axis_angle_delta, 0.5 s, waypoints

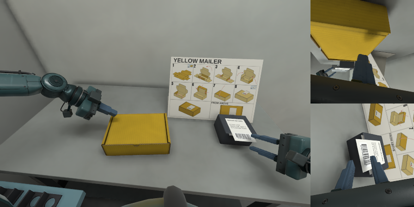R 416 -305 89, 72 45 -52, 58 1 81, 34. L 463 221 128, 26 -66 -70, 96 21 16, 0. Base. Head 7 39. Camera 114 10 477, 77 10 -63, 12 -99 0

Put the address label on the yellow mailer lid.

right position: 1.5 2.1 -0.3; rotation: 0.05 0.85 -0.53 0.1
left position: 0.0 0.0 0.0; gripper: 0.0
base: 0.0 0.0 0.0
